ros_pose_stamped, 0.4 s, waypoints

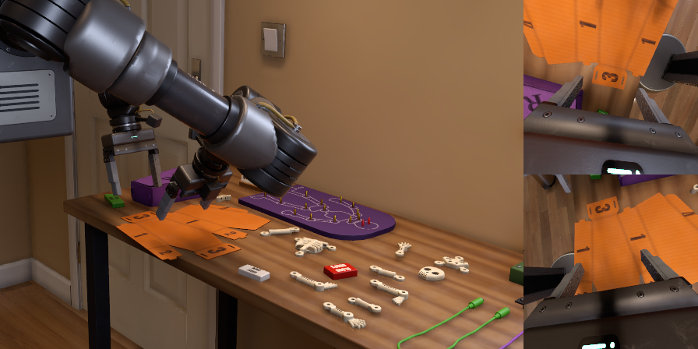R 458 44 862, -6 59 -81, 100 10 0, 102. L 440 207 869, 3 -29 -96, -100 -10 0, 95. Base. Camera -293 -1142 1328, 60 75 -27, 79 -62 3
right_pose: {position: {x: 0.4578, y: 0.0439, z: 0.8617}, orientation: {x: -0.639, y: -0.704, z: -0.207, w: 0.230}}
right_gripper: {position: 0.1020}
left_pose: {position: {x: 0.4404, y: 0.2074, z: 0.8695}, orientation: {x: 0.732, y: -0.665, z: 0.109, w: 0.101}}
left_gripper: {position: 0.0950}
base: {forward: 0.0000, left: 0.0000, turn_left: 0.000}

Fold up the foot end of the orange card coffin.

right_pose: {position: {x: 0.4546, y: 0.0647, z: 0.8237}, orientation: {x: -0.639, y: -0.704, z: -0.208, w: 0.229}}
left_pose: {position: {x: 0.4396, y: 0.2113, z: 0.8214}, orientation: {x: 0.740, y: -0.672, z: 0.003, w: 0.000}}
base: {forward: 0.0001, left: 0.0000, turn_left: 0.000}
